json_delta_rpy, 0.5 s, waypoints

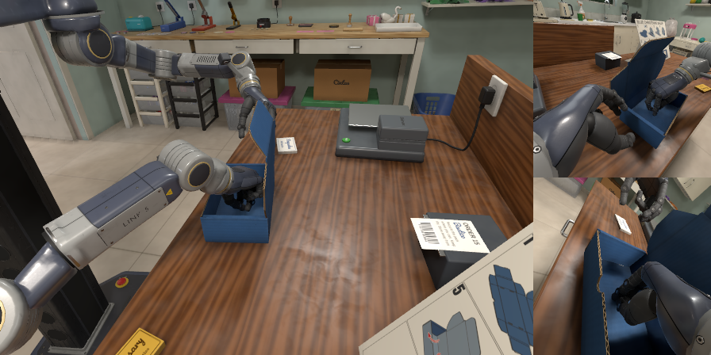R 468 9 16, 8 14 -99, 46 87 16, 0, tips 14 43 119, 25 48 125, 4 48 124, -10 42 60, -22 41 55. L 471 180 115, -24 -65 -72, -86 48 -15, 40, tips 15 -19 124, 24 -75 125, 6 -74 125, -10 -40 66, -22 -39 60. Base. Camera 589 -541 448, -10 84 -54, 100 9 -4

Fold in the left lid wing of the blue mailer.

{"right": {"position": {"x": -3.2, "y": -0.3, "z": -11.8}, "rotation": {"roll": -0.9, "pitch": 0.9, "yaw": 0.3}, "thumb": {"thumb_x": -0.9, "thumb_y": -2.4, "thumb_z": 0.7}, "index": {"index_x": 2.2, "index_y": 4.4, "index_z": 1.1}, "middle": {"middle_x": -0.7, "middle_y": 4.7, "middle_z": 2.6}, "little": {"little_x": 0.3, "little_y": 0.0, "little_z": 0.1}}, "left": {"position": {"x": 11.1, "y": 12.9, "z": -1.8}, "rotation": {"roll": -11.3, "pitch": 8.4, "yaw": 12.7}, "thumb": {"thumb_x": 0.3, "thumb_y": -0.4, "thumb_z": 0.0}, "index": {"index_x": 0.3, "index_y": -0.3, "index_z": 0.5}, "middle": {"middle_x": 0.0, "middle_y": 0.1, "middle_z": 0.0}, "ring": {"ring_x": 0.0, "ring_y": -0.1, "ring_z": -0.4}, "little": {"little_x": 0.1, "little_y": 0.0, "little_z": 0.1}}, "base": {"forward": 0.2, "left": 0.0, "turn_left": 0.0}}
